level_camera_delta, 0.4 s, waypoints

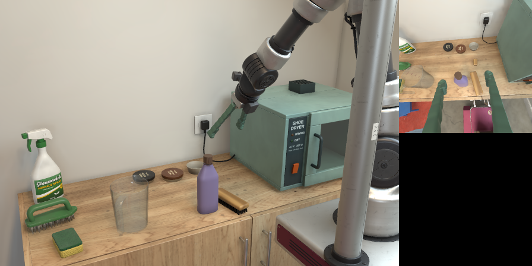R 82 412 1162, -29 81 52, 83 -5 55, 96. Camera 719, 0 34 94, 100 0 0

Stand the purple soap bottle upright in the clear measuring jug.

R463552503486475497500
